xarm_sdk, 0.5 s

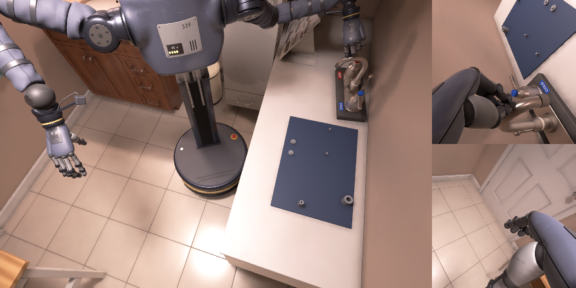R 348 -417 320, 0 1 -100, 100 0 0, 96, tips 15 -12 123, 21 106 124, 4 106 125, -13 107 122, -28 104 102. L 99 668 251, 17 38 -91, -92 40 0, 0, tips 17 -48 122, 25 -51 126, 5 -42 120, -10 -42 57, -22 -42 52. Base. Camera 800 -1 1011, -49 3 -87, 21 97 -8
right.set_servo_cartesian([348.2, -417.0, 320.4, 179.8, -0.5, 90.0])
right.set_gripper_position(850)
right.move_thumb(14.9, -12.1, 123.1)
right.move_index(21.1, 105.7, 124.2)
right.move_middle(3.9, 106.3, 125.3)
right.move_ring(-12.5, 106.7, 121.6)
right.move_little(-28.2, 104.4, 102.2)
left.set_servo_cartesian([99.1, 667.8, 250.9, -179.8, 24.3, -113.4])
left.set_gripper_position(0)
left.move_thumb(17.0, -47.9, 122.4)
left.move_index(25.4, -50.8, 125.6)
left.move_middle(4.7, -42.0, 120.2)
left.move_ring(-9.9, -42.4, 57.5)
left.move_little(-21.9, -41.5, 52.2)
base.move(0.0, 0.0, 0.0)

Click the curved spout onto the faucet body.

right.set_servo_cartesian([351.1, -409.1, 323.1, 180.0, 0.0, 90.0])
right.move_thumb(14.9, -12.0, 123.1)
left.set_servo_cartesian([94.7, 662.7, 267.5, -180.0, 23.9, -112.9])
left.move_thumb(18.6, -72.8, 109.4)
left.move_index(19.2, -34.5, 118.5)
left.move_middle(5.0, -37.7, 117.9)
left.move_ring(-9.9, -42.4, 57.2)
left.move_little(-21.4, -41.7, 52.5)
base.move(0.3, 0.0, -0.1)
